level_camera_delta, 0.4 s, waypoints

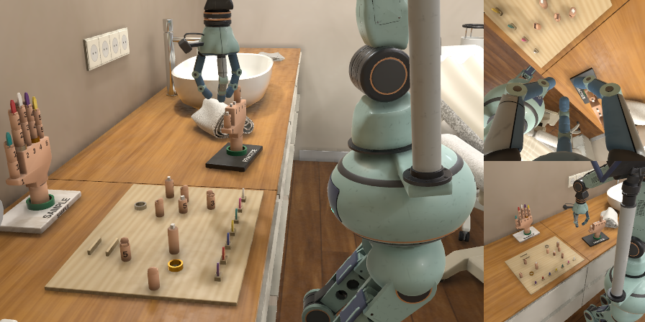R -53 250 1073, 0 100 1, -21 -1 98, 34, tips 0 -25 146, 22 12 146, -21 12 146. Base. Camera 482, 0 36 93, 100 1 0

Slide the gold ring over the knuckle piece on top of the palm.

R472535347498500500499i500500500m501499500 B500500500
